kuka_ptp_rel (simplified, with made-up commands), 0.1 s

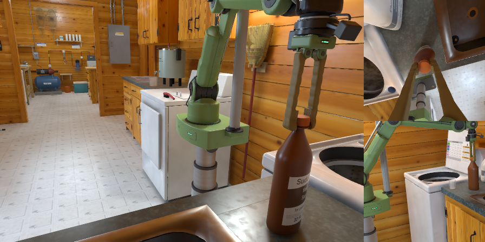R joints -72 37 100 -1 90 167, 317 815 242, 1 0 -100, 100 -9 1, 30. Torso joints 272. Camera 723 1118 361, -42 -87 -27, -90 43 3

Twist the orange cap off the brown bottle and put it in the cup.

PTP_REL {A1 0.00, A2 0.51, A3 0.23, A4 -0.03, A5 0.26, A6 -0.26}
GRIP(0.0)
